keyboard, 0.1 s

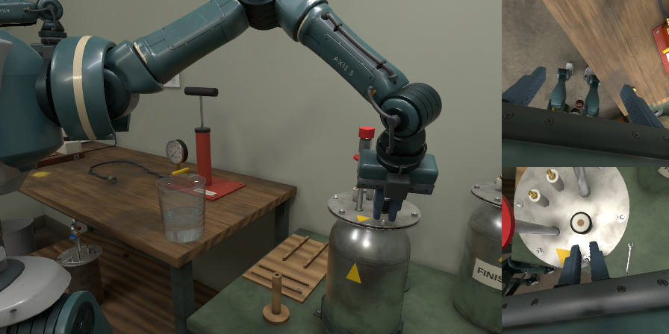R 238 247 540, 9 92 39, 97 1 -26, 14. L -549 56 982, 0 100 0, 99 0 11, 110. Base. Camera 1231, 0 29 96, 100 0 0

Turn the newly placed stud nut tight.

R> a4 s8
